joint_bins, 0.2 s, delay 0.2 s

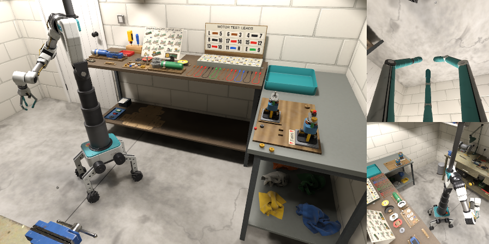R joints 18 50 -61 116 24 -94 74, 395 -320 753, 9 -33 -94, 96 -22 17, 37, tips 0 -25 200, 21 12 200, -21 13 199. Torso joints 461. Base. Camera 318 1747 1658, -47 -70 -54, -82 57 -2

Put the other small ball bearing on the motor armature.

124 126 133 126 125 128 125 53 128 128 128 128 128 128 128 128 128 113 128 128 128
